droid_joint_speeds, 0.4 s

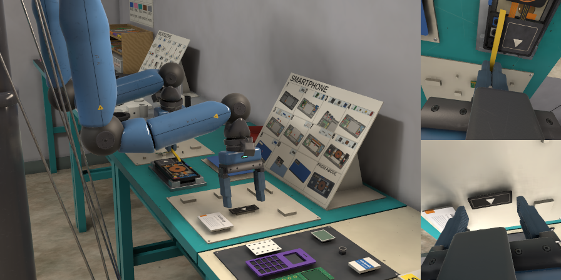R joints 7 -3 106 -14 -101 -99, 413 -306 36, 0 -24 -97, 100 0 1, 80. L joints -25 -4 112 -5 -110 -67, 373 98 55, 0 9 -100, -100 1 0, 6. Torso joints 702. Base. Camera -170 -1396 585, 39 87 -31, 91 -41 0

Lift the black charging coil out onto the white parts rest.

[-0.27, -0.02, 0.17, 0.12, -0.35, 0.91, 0.38, 0.00, 0.00, 0.00, 0.00, 0.00, 0.00, 1.00, 0.000, 0.000, 0.000, 0.000]
